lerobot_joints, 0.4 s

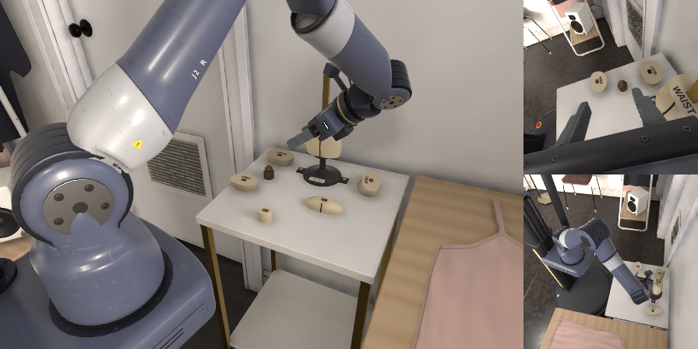R joints 18 55 74 -134 -82 -135, 537 14 155, -9 77 -63, 99 13 1, 62. Torso joints 481. Base. Camera -46 -388 507, 63 56 -54, 64 -76 -5
{"j1.pos": 17.7, "j2.pos": 54.8, "j3.pos": 74.2, "j4.pos": -134.4, "j5.pos": -81.7, "j6.pos": -135.4, "grip.pos": 56, "t1.pos": 481.5, "forward.pos": 0.0, "left.pos": 0.0, "turn_left.pos": 0.0}

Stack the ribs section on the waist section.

{"j1.pos": 10.3, "j2.pos": 56.7, "j3.pos": 85.0, "j4.pos": -129.8, "j5.pos": -69.5, "j6.pos": -141.8, "grip.pos": 56, "t1.pos": 481.5, "forward.pos": 0.0, "left.pos": -0.1, "turn_left.pos": 0.0}
